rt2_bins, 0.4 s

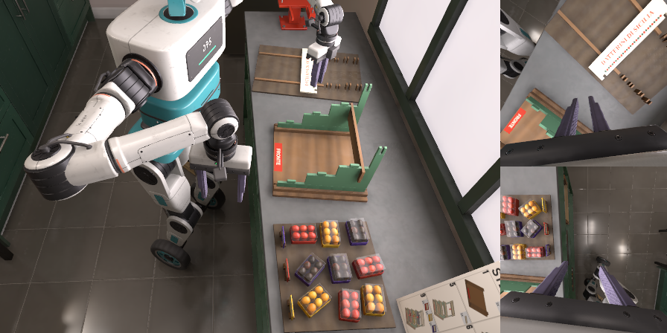R 350 -320 1070, 0 0 -100, -95 -31 0, 76. L 408 344 957, 1 -1 -100, 36 93 0, 25. Base. Camera 586 -752 1816, -22 57 -79, 91 40 4

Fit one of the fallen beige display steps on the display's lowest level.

0 128 128 128 128 128 128 103 81 178 92 128 128 218 205 128 128 128
